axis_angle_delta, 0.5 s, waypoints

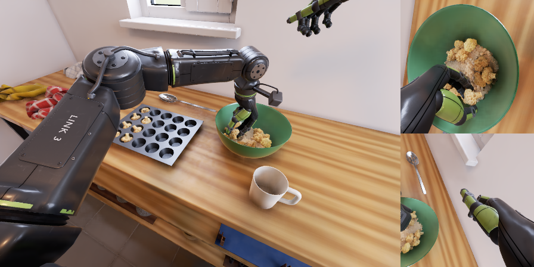R 622 -138 334, 0 -1 -100, 87 49 -1, 0, tips 64 96 80, 23 81 105, 5 84 111, -13 78 105, -32 69 91. L 526 20 75, -25 44 -86, -60 63 49, 23, tips 15 -26 124, 24 -68 126, 6 -60 125, -10 -41 57, -22 -41 52. Base. Head 15 42. Camera 104 21 437, 72 19 -67, 26 -97 0

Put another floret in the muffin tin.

right position: 0.0 0.0 0.0; rotation: -1.00 -0.09 -0.04 0.1; thumb: 0.0 -0.1 -0.1; index: 0.0 0.0 0.0; middle: 0.0 0.0 0.0; ring: 0.0 0.0 0.0; little: 0.0 0.0 0.0
left position: 0.1 0.4 1.0; rotation: -0.62 -0.75 0.23 1.0; gripper: 0.7; thumb: 0.1 -1.0 -0.2; index: -0.1 0.8 -0.2; middle: 0.0 0.2 -0.1; ring: 0.0 -0.1 -0.1; little: 0.0 0.0 0.0
base: 0.0 0.0 0.0
head: -0.1 0.0
